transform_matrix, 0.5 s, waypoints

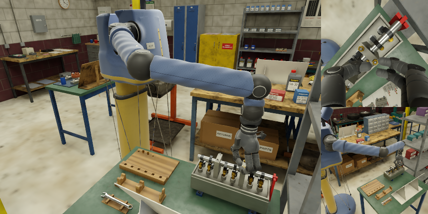R 937 -362 175, 0 0 -100, 80 -59 0, 12, tips 0 -18 159, 15 18 161, -15 14 159. Camera 1124 -1098 763, -59 70 -41, 77 64 -2
matrix: 0.595 0.804 -0.003 0.937 0.804 -0.595 0.001 -0.362 -0.001 -0.003 -1.000 0.175; gripper: 0.012; thumb: 0.000 -0.018 0.159; index: 0.015 0.018 0.161; middle: -0.015 0.014 0.159

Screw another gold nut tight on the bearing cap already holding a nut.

matrix: -0.182 0.983 -0.005 0.943 0.983 0.182 0.000 -0.363 0.001 -0.005 -1.000 0.175; gripper: 0.013; thumb: 0.000 -0.019 0.159; index: 0.015 0.017 0.160; middle: -0.015 0.015 0.159
